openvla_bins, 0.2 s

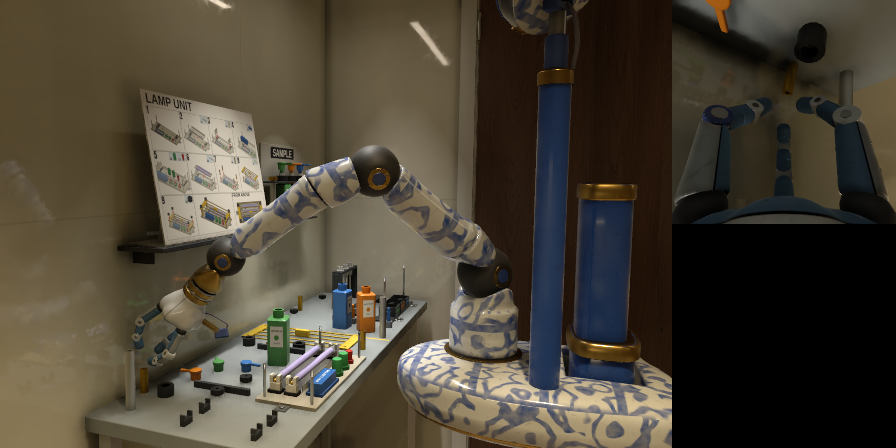R -369 252 1061, -63 75 18, -34 -6 -94, 33, tips 0 -24 146, 21 12 146, -21 12 146. Base. Camera 430, 0 -100 -8

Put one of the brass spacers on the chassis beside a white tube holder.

124 134 129 133 123 127 59 128 128 128 128 128 128 128 128 128 128 128 128
